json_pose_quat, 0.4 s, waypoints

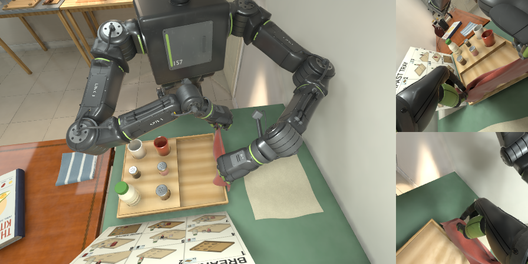R 300 36 920, 0 0 -100, -1 100 0, 0, tips 16 41 123, 16 55 124, 7 45 63, -10 43 56, -22 42 51. L 479 -5 919, 0 0 -100, 18 98 0, 0, tips 15 -37 124, 17 -51 124, 6 -45 63, -10 -43 56, -22 -42 51. Base. Camera 667 -149 1465, -56 16 -82, 32 95 -3
{"right": {"position": [0.300, 0.036, 0.920], "rotation": [0.002, -0.006, 1.000, -0.001], "gripper": 0.000, "thumb": [0.016, 0.041, 0.123], "index": [0.016, 0.055, 0.124], "middle": [0.007, 0.045, 0.063], "ring": [-0.010, 0.043, 0.056], "little": [-0.022, 0.042, 0.051]}, "left": {"position": [0.479, -0.005, 0.919], "rotation": [0.002, 0.092, 0.996, -0.002], "gripper": 0.000, "thumb": [0.015, -0.037, 0.124], "index": [0.017, -0.051, 0.124], "middle": [0.006, -0.045, 0.063], "ring": [-0.010, -0.043, 0.056], "little": [-0.022, -0.042, 0.051]}, "base": [0.000, 0.000, 0.000]}

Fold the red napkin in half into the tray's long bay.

{"right": {"position": [0.287, -0.015, 0.860], "rotation": [-0.003, -0.028, 1.000, -0.003], "thumb": [0.017, 0.050, 0.119], "index": [0.018, 0.045, 0.119], "ring": [-0.011, 0.043, 0.057]}, "left": {"position": [0.466, -0.053, 0.860], "rotation": [-0.002, 0.100, 0.995, -0.004], "thumb": [0.017, -0.051, 0.119], "index": [0.019, -0.041, 0.120], "little": [-0.021, -0.042, 0.051]}}
